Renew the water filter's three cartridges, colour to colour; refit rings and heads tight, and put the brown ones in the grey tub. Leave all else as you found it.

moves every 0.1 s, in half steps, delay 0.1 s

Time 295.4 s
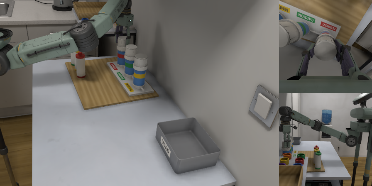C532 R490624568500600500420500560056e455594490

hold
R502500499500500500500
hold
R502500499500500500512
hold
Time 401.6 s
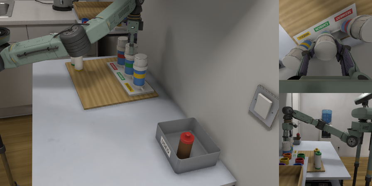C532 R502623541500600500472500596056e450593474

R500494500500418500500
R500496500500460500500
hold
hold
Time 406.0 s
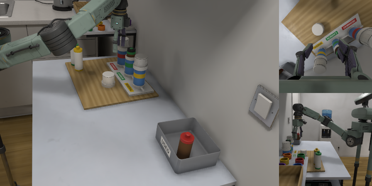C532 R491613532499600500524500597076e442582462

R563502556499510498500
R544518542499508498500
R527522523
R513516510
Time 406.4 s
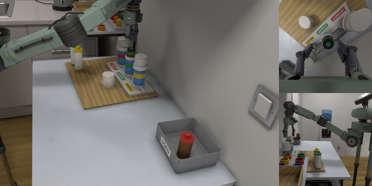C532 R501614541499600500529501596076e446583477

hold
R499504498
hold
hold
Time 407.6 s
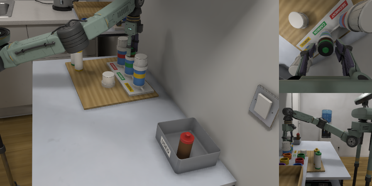C532 R501627541500600500529500596061e448589472

hold
hold
hold
R500500500500500500471
hold
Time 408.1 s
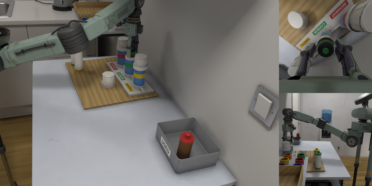C532 R501627541500600500529500596061e448589472

hold
hold
hold
hold
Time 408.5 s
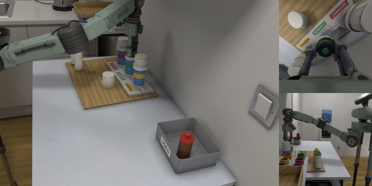C532 R501627541500600500529500596043e448589472

hold
hold
R500496500
R500476500
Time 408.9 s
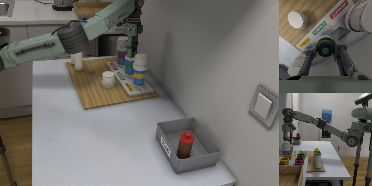C532 R501626541500600500529500596042e448589472

R500450500
R500422500
R500404500
R498404501
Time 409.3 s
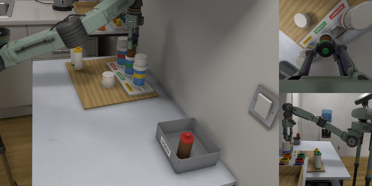C532 R501608541500600500529500596042e446582478

R493418499
R480446489
R464468476
R444490456e477484421
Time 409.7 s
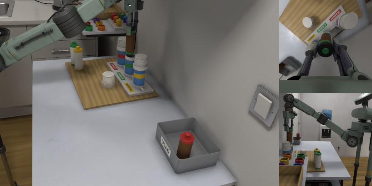C532 R497598539500600500529500596042e443576478

R430506443
R440520452501500502500
R459526470
R478520485
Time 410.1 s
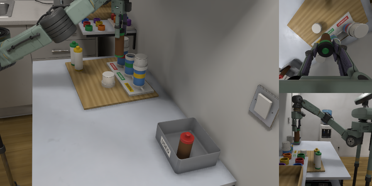C532 R485601529501600500529500596042e438575460

hold
hold
R500500500
hold
B500498500
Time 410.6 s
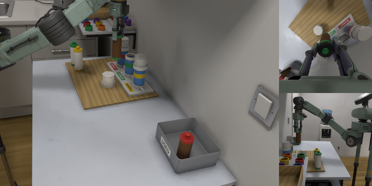C532 R484602528500600500529500596042e438576459

B500494500
B500490500
B500487500
B500484500
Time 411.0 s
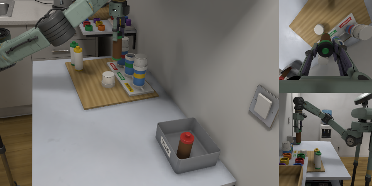C532 R485602526500600500529500596042e439576455

B500480499
B501476499
B501473500
B500471500
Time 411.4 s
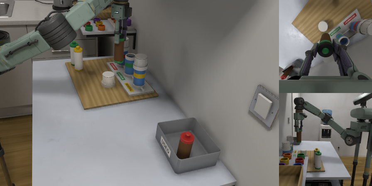C532 R489602515500600500529500596042e443576446

B500468500
B500465499
B501463499
B501460499
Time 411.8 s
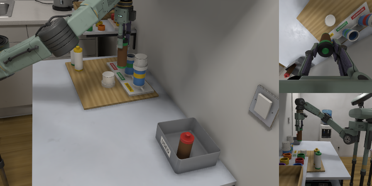C532 R493602503500600500530500596042e448576431

B501459500
B500458500
B500457499
B501457499
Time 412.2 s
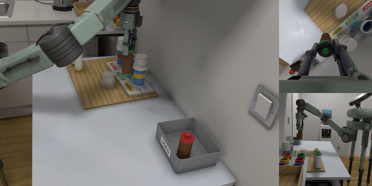C532 R500602483500600500530500595042e454576414

B501455499
B501455500
B500456499
B500457499
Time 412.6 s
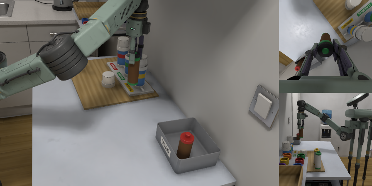C532 R507602464500600500530500595042e460576396

B500458499
B501458500
B501460500
B501462500
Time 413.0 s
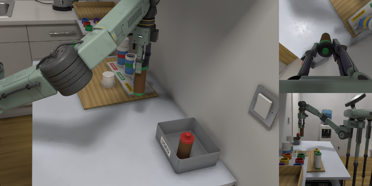C532 R513602449500600500530500595042e467576378

B500464499
B500467499
B500470499
B501473500
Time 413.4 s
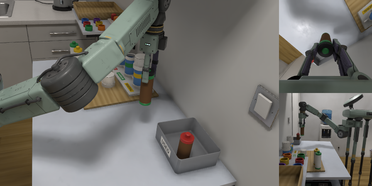C532 R519602433500600500530500595042e471576364

B501476500
B500479500
B500483500
B500487500
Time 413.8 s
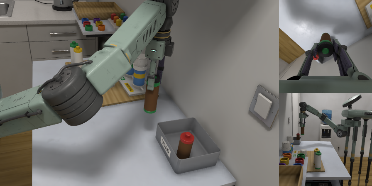C532 R522602425500600500530500595042e475576355

B500490500
B500494500
hold
hold
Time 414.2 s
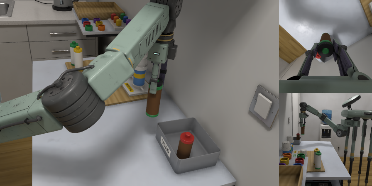C532 R523602421500600500530500595042e476576353

hold
hold
hold
R516498497
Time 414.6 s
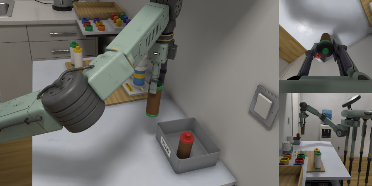C532 R523602422500600500530500595042e475576353

R535496496
R558496493
R576498489
R586500487
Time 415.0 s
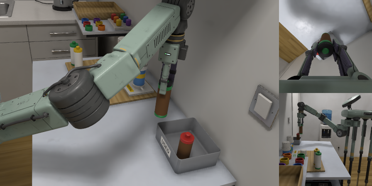C532 R534602420499600500530500595042e479577359

R590498487
R588496486499498498500
R581496487
R563498490
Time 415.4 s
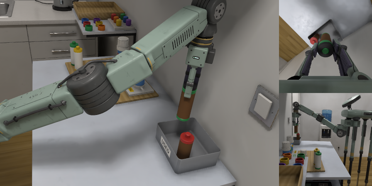C532 R553601417498600501530500596042e483579377

R543502494
R523502497
R508502499
hold
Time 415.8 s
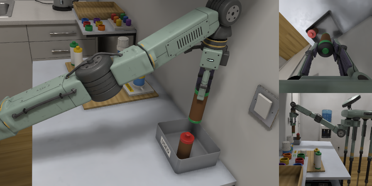C532 R559602416500600500530500596042e483580387

R500500500
hold
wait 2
R498520501
R498544501
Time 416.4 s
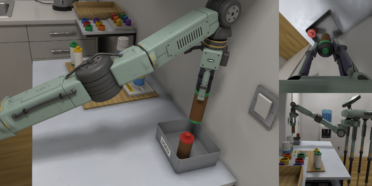C532 R559604417500600500529500596042e484581384

R499566498
R500574500
R500580500
R500580500
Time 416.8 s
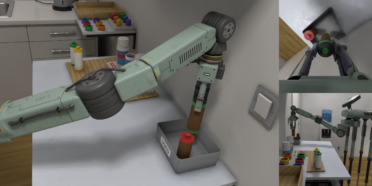C532 R559617417500600500529500596042e486588371

R500580500
R500578500
R500554500
R499526498
